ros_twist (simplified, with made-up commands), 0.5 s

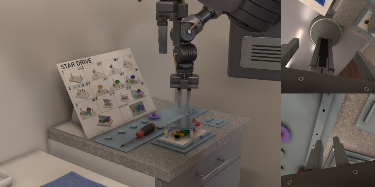R 397 -418 73, 0 0 -100, -97 -25 0, 21. L 315 38 394, 0 0 -100, 0 -100 0, 110. Camera -27 1119 593, 35 -89 -29, -93 -37 0

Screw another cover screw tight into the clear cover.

right_twist: {linear: {x: -0.002, y: -0.149, z: -0.059}, angular: {x: 0.01, y: 0.00, z: 1.13}}
right_gripper: {position: 0.021}
left_twist: {linear: {x: 0.000, y: 0.000, z: 0.000}, angular: {x: 0.00, y: 0.00, z: 0.00}}
left_gripper: {position: 0.110}
